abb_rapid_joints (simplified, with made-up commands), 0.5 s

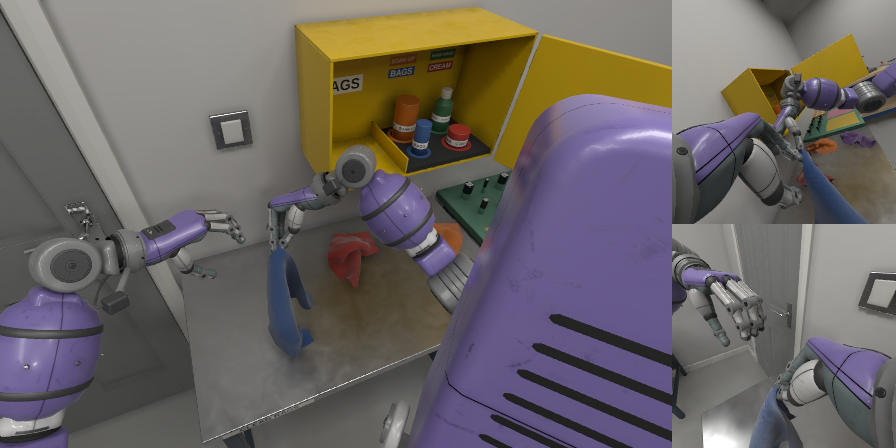R joints 92 13 -33 79 74 -88 18, 563 35 295, -34 41 -84, 77 64 0, 0, tips 14 43 124, 22 49 125, 4 49 126, -12 47 122. L joints 84 48 -28 97 108 -70 -25, 531 136 348, 10 -51 -86, -40 77 -50, 60, tips 15 -9 124, 21 -84 125, 4 -84 125, -13 -85 121. Torso joints 429. Base. Camera 89 118 824, 65 -28 -70, -38 -92 2
T_ROB_R: MoveAbsJ [91.7,13.5,-33.1,79.0,74.4,-87.6,18.0], v10, fine, tool0;
T_ROB_R: g_MoveTo 0.0;
T_ROB_R: Set_thumb [14.1,42.6,124.5];
T_ROB_R: Set_index [22.0,48.9,125.2];
T_ROB_R: Set_middle [3.6,49.5,125.7];
T_ROB_R: Set_ring [-12.5,46.6,121.9];
T_ROB_L: MoveAbsJ [83.9,48.3,-28.4,96.7,108.2,-69.8,-25.4], v10, fine, tool0;
T_ROB_L: g_MoveTo 59.9;
T_ROB_L: Set_thumb [15.2,-9.5,124.2];
T_ROB_L: Set_index [20.9,-84.3,125.3];
T_ROB_L: Set_middle [3.8,-84.4,125.0];
T_ROB_L: Set_ring [-12.6,-84.8,121.3];
Set_torso [429.1];
Set_base [0.0,0.0,0.0];

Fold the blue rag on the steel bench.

T_ROB_R: MoveAbsJ [91.1,16.3,-32.7,86.9,70.1,-88.0,29.1], v80, fine, tool0;
T_ROB_R: Set_thumb [20.6,82.7,100.4];
T_ROB_R: Set_index [17.7,25.2,112.1];
T_ROB_R: Set_middle [4.9,36.6,118.6];
T_ROB_L: MoveAbsJ [78.7,56.1,-29.2,102.6,105.1,-60.4,-6.0], v80, fine, tool0;
T_ROB_L: g_MoveTo 60.2;
T_ROB_L: Set_thumb [15.3,-9.2,124.2];
T_ROB_L: Set_index [20.9,-84.5,125.3];
T_ROB_L: Set_middle [3.9,-84.8,124.9];
T_ROB_L: Set_ring [-12.6,-85.0,121.3];
Set_torso [428.2];
